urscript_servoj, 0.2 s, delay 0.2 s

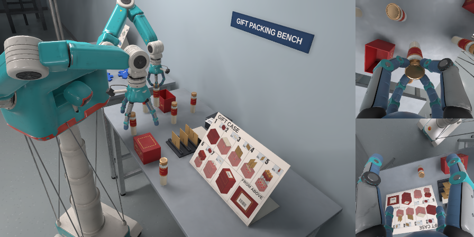R joints 124 31 -104 76 -49 79 148, 468 -37 417, 0 0 -100, 0 100 0, 126, tips 0 -73 123, 72 0 123, 0 72 123, -72 0 123. L joints 36 133 -64 140 -76 51 -36, 204 482 257, 1 0 -100, 56 -83 0, 29, tips 0 21 123, 21 0 123, 0 -21 123, -21 0 123. Torso joints 606. Base. Camera 934 -639 916, -38 74 -56, 88 48 4
servoj([2.1576, 0.5421, -1.8069, 1.3200, -0.8475, 1.3833, 2.5915]) # right
rq_move(0) # right
set_thumb([0.000, -0.073, 0.123]) # right
set_index([0.072, 0.000, 0.123]) # right
set_middle([0.000, 0.072, 0.123]) # right
set_ring([-0.072, 0.000, 0.123]) # right
servoj([0.6264, 2.3174, -1.1136, 2.4368, -1.3305, 0.8828, -0.6256]) # left
rq_move(196) # left
set_thumb([0.000, 0.021, 0.123]) # left
set_index([0.021, 0.000, 0.123]) # left
set_middle([0.000, -0.021, 0.123]) # left
set_ring([-0.021, 0.000, 0.123]) # left
set_torso([0.606])
set_base([0.000, 0.000, 0.0000])

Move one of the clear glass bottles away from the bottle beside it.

servoj([2.1578, 0.5443, -1.8071, 1.3231, -0.8477, 1.3822, 2.5922]) # right
servoj([0.4772, 2.1049, -1.1828, 2.3994, -1.6726, 0.7617, -0.3956]) # left
rq_move(226) # left
set_thumb([0.000, 0.011, 0.118]) # left
set_index([0.004, 0.000, 0.115]) # left
set_middle([0.000, -0.004, 0.115]) # left
set_ring([-0.005, 0.000, 0.115]) # left
